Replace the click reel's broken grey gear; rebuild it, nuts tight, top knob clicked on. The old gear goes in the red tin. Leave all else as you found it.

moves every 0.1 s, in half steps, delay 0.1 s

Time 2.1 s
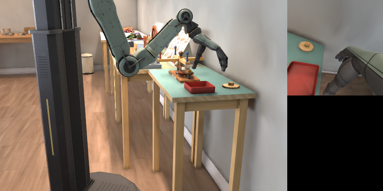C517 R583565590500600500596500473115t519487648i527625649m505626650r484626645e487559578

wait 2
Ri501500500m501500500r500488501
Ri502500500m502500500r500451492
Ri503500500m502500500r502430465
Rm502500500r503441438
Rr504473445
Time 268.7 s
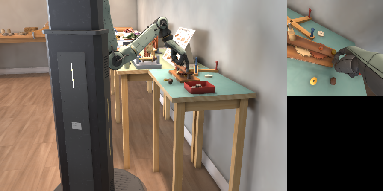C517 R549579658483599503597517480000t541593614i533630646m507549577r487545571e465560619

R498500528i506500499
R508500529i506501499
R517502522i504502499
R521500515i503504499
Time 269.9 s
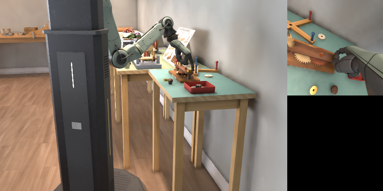C517 R556579660483598503597517482000t541593614i540636643m507549577r487545571e471558622

R489498482i497496502
R483498486i498495502
R478500490
R477500498
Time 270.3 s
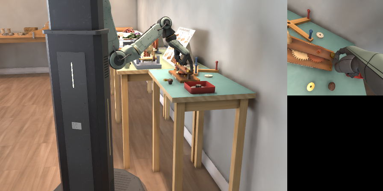C517 R554579657483599503597517482000t541593614i537636644m507549577r487545571e468559620

R477500507i500495502
R479502514i501495502
R485502521i502494502
R493500525i503497501
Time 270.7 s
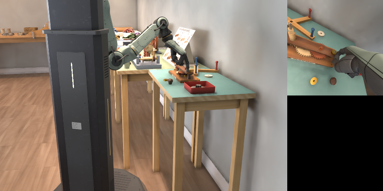C517 R549579658483599503597517480000t541593614i533631645m507549577r487545571e464560619

R500500527
R506500529i505501500
R514500525i505502499
R515500523
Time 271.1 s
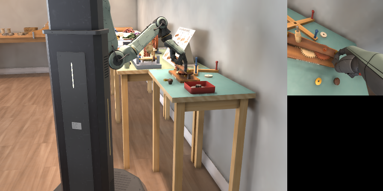C517 R549579663483599503597517481000t541593614i535624648m507549577r487545571e466560621

R513498523i504505498
R507490517i501507498
R502484506i499504499
R500478500i498503499
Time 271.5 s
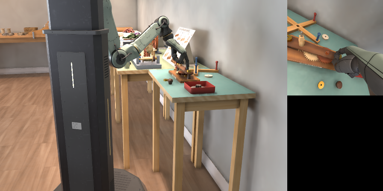C517 R551578667483599503597517482000t541593614i539631646m507549577r487545571e469559623

R499478498
R500486500i499500500
hold
hold
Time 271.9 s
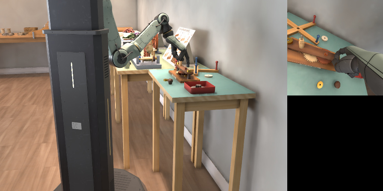C517 R551574667483599503597517482000t541593614i537632645m507549577r487545571e470558624

hold
R498494513
R496486530
R494478550
R492472565
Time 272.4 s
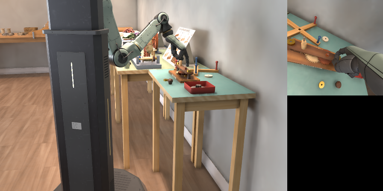C517 R550573670483599503597517482000t541593614i537632645m507549577r487545571e471557626

R490466580
R488462589
R489460591
R490464586
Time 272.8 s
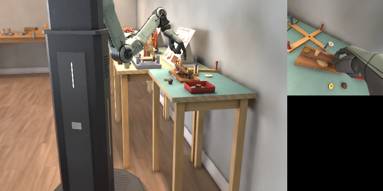C517 R548566687483599503597517482000t541593614i537632645m507549577r487545571e477553637

R492472573502500499500
R494484545
R499494517
R501498502
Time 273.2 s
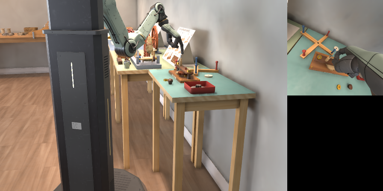C517 R546560702484599503597517482000t541593614i537632645m507549577r487545571e480548648

hold
hold
R496500514499500496500
R492502531500500492500
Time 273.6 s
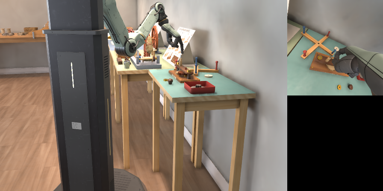C517 R547560702484599503597517482000t541593614i537632645m507549577r487545571e481548648

R490508551499500490500
R487520562497500490500
R490542567500500500500
R494560564503500510500
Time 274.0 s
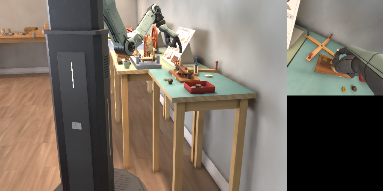C517 R545562712490599502598510482000t541593614i537632645m507549577r487545571e478547653

R495564547503500510500
R497558532504500507500
R498544515
R499530504
